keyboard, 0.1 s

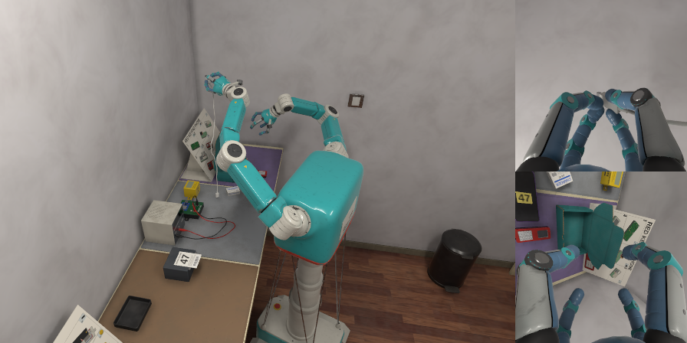R 15 929 1685, -64 74 22, -47 -60 65, 69, tips 0 -42 123, 41 0 123, 0 41 123, -41 0 123. L -202 620 1556, -67 -9 73, 49 69 53, 7, tips 0 16 122, 6 0 118, 0 -4 117, -18 0 122. Base. Camera 1319, 1 59 81, 100 -2 0

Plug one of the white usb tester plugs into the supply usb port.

L> d10 f13 s2 k1 l1 x7
